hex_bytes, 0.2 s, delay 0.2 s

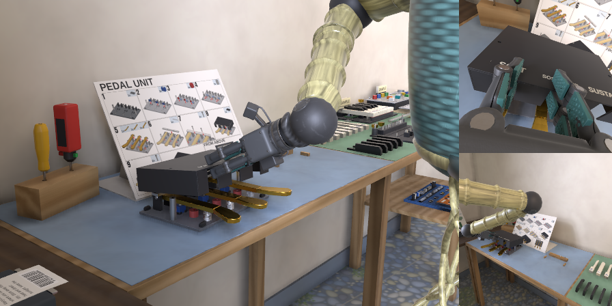R -10 308 1091, -72 48 50, 59 4 81, 47. Camera 432, 0 26 97, 100 0 0

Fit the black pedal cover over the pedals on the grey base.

7F57DA80F800800800AAB
